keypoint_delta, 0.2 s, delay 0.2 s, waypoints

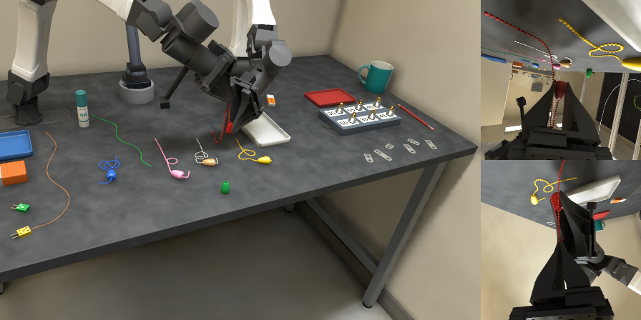R 21 429 860, 79 55 29, -34 -1 94, 3. L 40 517 877, -53 50 -69, 80 1 -61, 19. Camera 582, 7 57 82, 99 -12 0

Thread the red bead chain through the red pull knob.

R496477495507489504502489512 L497499494497501502504501496
